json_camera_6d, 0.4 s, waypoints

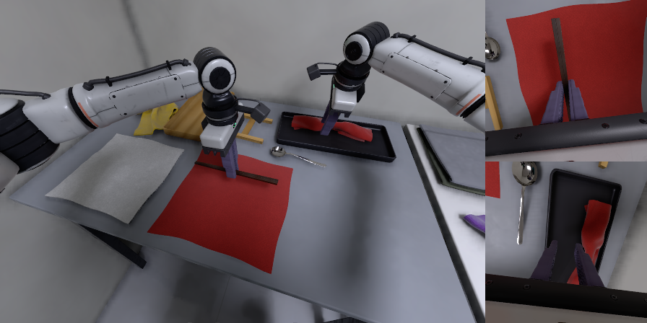R 259 -112 617, 7 46 89, 25 -87 43, 35. L -27 24 521, 8 68 73, -30 71 -64, 11. Base. Head 0 48. Camera 467, 0 -67 -74
{"right": {"position": [0.259, -0.112, 0.617], "rotation": [-0.966, -0.192, 0.175, 0.250, -0.869, 0.428], "gripper": 0.035}, "left": {"position": [-0.027, 0.024, 0.521], "rotation": [0.950, 0.165, -0.264, -0.300, 0.711, -0.636], "gripper": 0.011}, "base": [0.000, 0.000, 0.000], "head": [-0.001, 0.839]}

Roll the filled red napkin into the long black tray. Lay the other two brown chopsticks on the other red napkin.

{"right": {"position": [0.231, -0.098, 0.597], "rotation": [-0.961, -0.202, 0.188, 0.273, -0.802, 0.531], "gripper": 0.035}, "left": {"position": [-0.027, 0.024, 0.521], "rotation": [0.950, 0.165, -0.264, -0.300, 0.711, -0.636], "gripper": 0.008}, "base": [0.000, 0.000, 0.000], "head": [-0.001, 0.838]}
